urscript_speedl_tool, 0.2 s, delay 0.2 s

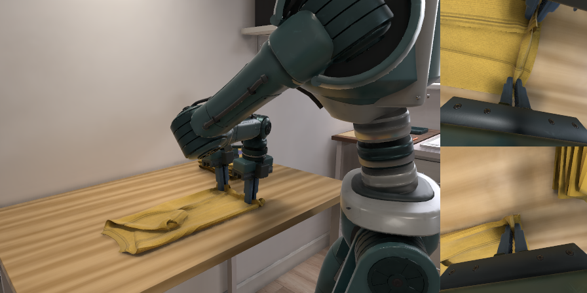R 1 367 1005, 6 100 -7, 77 0 64, 6. L 76 368 906, -7 99 7, 77 1 64, 6. Base. Camera 1186, -1 23 97, 100 2 0

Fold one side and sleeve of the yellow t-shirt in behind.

speedl(in_tool([-0.006, -0.014, -0.070, -0.09, 0.02, 0.01]), a=5) # right
rq_move(242) # right
speedl(in_tool([0.008, -0.009, -0.069, -0.05, 0.01, -0.05]), a=5) # left
rq_move(242) # left
set_base([0.000, 0.000, 0.00])
